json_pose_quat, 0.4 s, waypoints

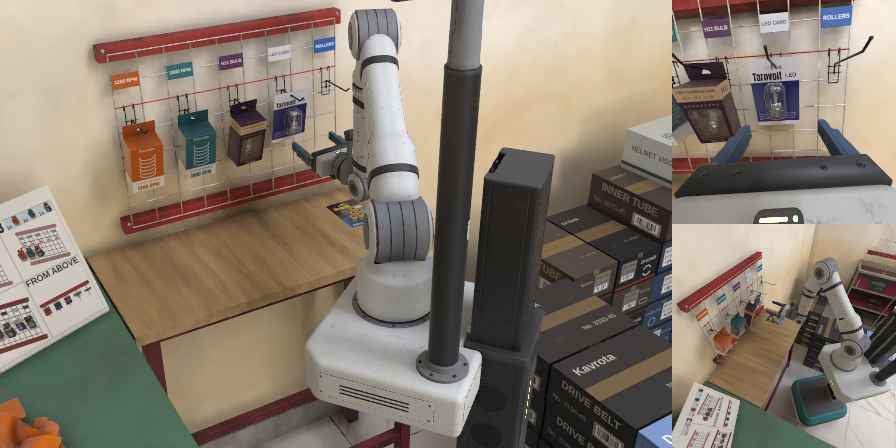R 431 -450 240, 83 -55 11, -55 -83 3, 95. Camera -337 1201 1018, 35 -80 -48, -92 -39 -1
{"arm": {"position": [0.431, -0.450, 0.240], "rotation": [0.225, 0.643, -0.183, 0.709], "gripper": 0.095}}

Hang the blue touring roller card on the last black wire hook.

{"arm": {"position": [0.388, -0.495, 0.151], "rotation": [0.137, 0.817, -0.249, 0.502]}}
